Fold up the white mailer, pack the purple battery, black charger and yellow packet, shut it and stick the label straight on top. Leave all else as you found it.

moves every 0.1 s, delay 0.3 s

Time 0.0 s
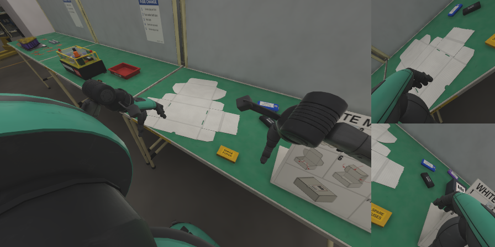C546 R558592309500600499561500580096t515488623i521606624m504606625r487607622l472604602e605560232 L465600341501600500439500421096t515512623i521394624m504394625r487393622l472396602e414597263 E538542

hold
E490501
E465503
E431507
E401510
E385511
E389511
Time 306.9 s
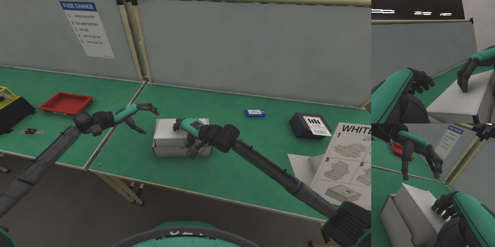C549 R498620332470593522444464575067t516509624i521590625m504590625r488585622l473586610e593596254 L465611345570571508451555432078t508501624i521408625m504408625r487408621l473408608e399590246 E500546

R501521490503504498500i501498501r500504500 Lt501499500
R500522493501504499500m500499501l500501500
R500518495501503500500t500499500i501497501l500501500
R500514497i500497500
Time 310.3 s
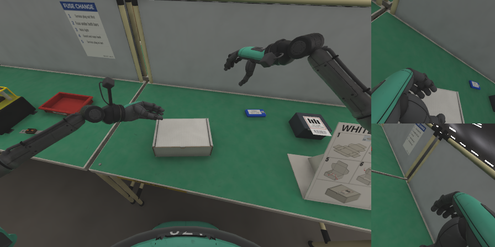C549 R547574373480594528445466576068t515505624i521588625m504589625r488589622l472591609e609567273 L479601346594534495509463408045t515483625i521423626m504422626r488422622l472420609e389573254 E500546

L515501501484492494500t500501501i500502500r500502500l500503500
R500500500 L515501501484491494500t500504501i500501500m500499500r500503500
L515501500485491494500t501493499i500505499m500502500r500503500
L516502500485491494500t500499500i500501500m500501500
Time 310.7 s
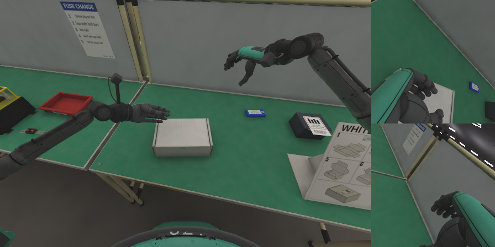C549 R547574373480594528445466576068t515505624i521588625m504589625r488589622l472591609e609567273 L485601347597525499515441421030t515472623i521429625m504425625r488425622l472423609e392576258 E500546

L517502501484492494500t500492499i500504500m500503500r500504500l500504500
L517503501484492494500t499502501i500500501r500502500l500503500
R500500500 L517503501484492495500i500501500m500505500r500503500
L517503501484491495500t500494499i500504499m500503500l500501500
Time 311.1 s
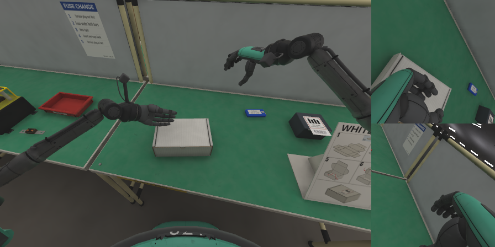C549 R547574373480594528445466576068t515505624i521588625m504589625r488589622l472591609e609567273 L492601347598517507518423438028t516472623i521432625m504427625r488428622l472426609e396579261 E500546

L518503500484491494500t500502500i500500499m500503500
L519504500485492494500i500499500
L519504501485492494500
L519503501484492494500
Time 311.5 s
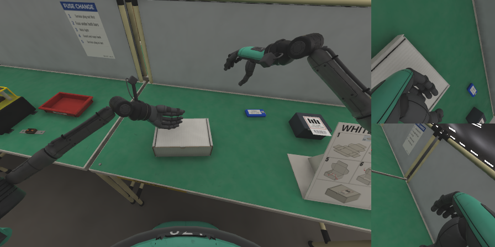C549 R547574373480594528445466576068t515505624i521588625m504589625r488589622l472591609e609567273 L499602348598512515517410461025t515472624i521433625m504431625r488431622l472429609e402582265 E500546

L519503500484491495500e515504510
L520504500484491495500e515504510
L520505501484492494500
L521504501485492494500
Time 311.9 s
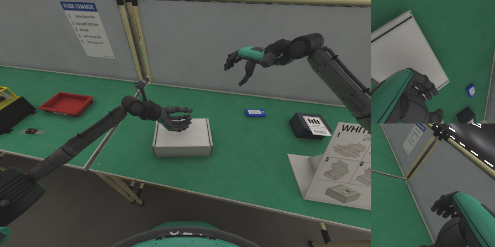C549 R547574373480594528445466576068t515505624i521588625m504589625r488589622l472591609e609567273 L507604349597508525512402485027t515474624i521432625m504432625r488432622l472430609e409586268 E500546

L520503501486492495500
L512502500491495497500
L504500500
hold
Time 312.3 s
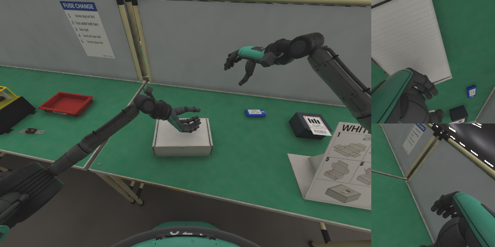C549 R547574373480594528445466576068t515505624i521588625m504589625r488589622l472591609e609567273 L516605349594507535504400509027t515474624i521432625m504432625r488432622l472430609e416587272 E500546

hold
hold
hold
B500498500
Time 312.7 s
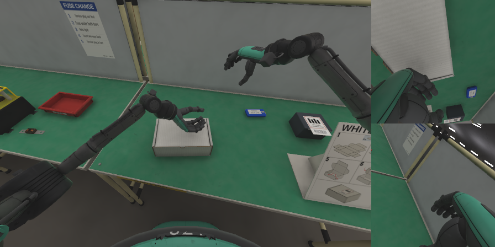C549 R547574373480594528445466576068t515505624i521588625m504589625r488589622l472591609e609567273 L519606350592507538500402517027t515474624i521432625m504432625r488432622l472430609e419588273 E500546

B500493499
B500485497
B499477495
B499469494
B498462493
